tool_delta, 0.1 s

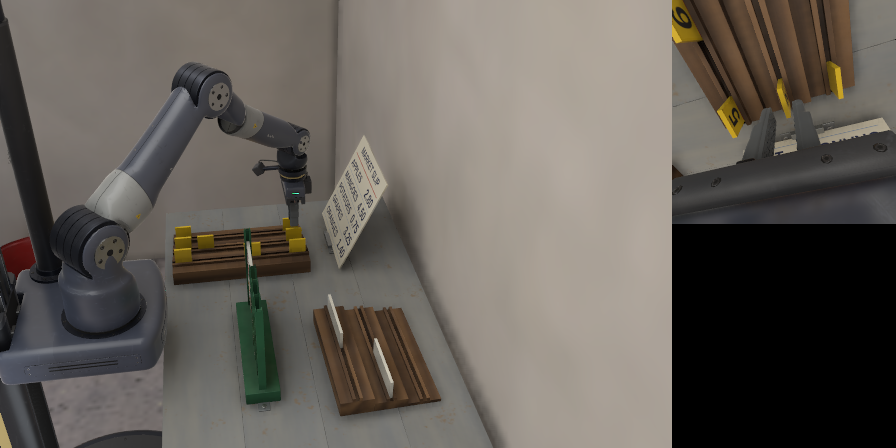R -89 1038 1582, 0 100 0, -18 0 98, 22. Base. Camera 1135, 1 55 83, 100 -2 0

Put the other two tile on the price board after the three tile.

R500500508 B500500500
